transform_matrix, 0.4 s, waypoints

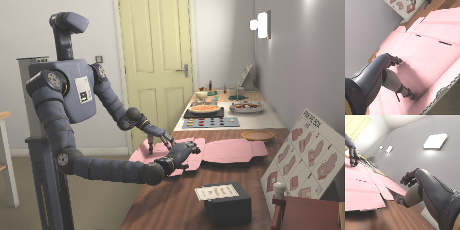R 616 -225 881, 36 74 -57, 25 51 82, 41, tips 15 21 124, 21 76 125, 4 78 125, -12 78 122, -27 80 109. L 447 49 819, 22 0 -97, -94 28 -21, 96, tips 15 13 123, 21 -105 125, 4 -106 125, -13 -107 122, -27 -101 104. Base. Camera 798 -1355 1298, -20 96 -21, 98 19 -7
right matrix: -0.898 0.253 0.360 0.616 0.440 0.513 0.737 -0.225 0.002 0.820 -0.572 0.881; gripper: 0.041; thumb: 0.015 0.021 0.124; index: 0.021 0.076 0.125; middle: 0.004 0.078 0.125; ring: -0.012 0.078 0.122; little: -0.027 0.080 0.109
left matrix: -0.270 -0.936 0.224 0.447 -0.961 0.278 0.003 0.049 -0.065 -0.214 -0.975 0.819; gripper: 0.096; thumb: 0.015 0.013 0.123; index: 0.021 -0.105 0.125; middle: 0.004 -0.106 0.125; ring: -0.013 -0.107 0.122; little: -0.027 -0.101 0.104
base: 0.000 0.000 0.000

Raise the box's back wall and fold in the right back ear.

right matrix: -0.898 0.253 0.359 0.612 0.440 0.514 0.737 -0.221 0.002 0.820 -0.573 0.867; gripper: 0.046; thumb: 0.015 0.016 0.125; index: 0.021 0.077 0.125; middle: 0.004 0.077 0.126; little: -0.027 0.080 0.110
left matrix: -0.251 -0.874 0.416 0.445 -0.960 0.280 0.010 0.050 -0.126 -0.397 -0.909 0.816; thumb: 0.015 0.012 0.123; index: 0.021 -0.105 0.124; little: -0.028 -0.104 0.102
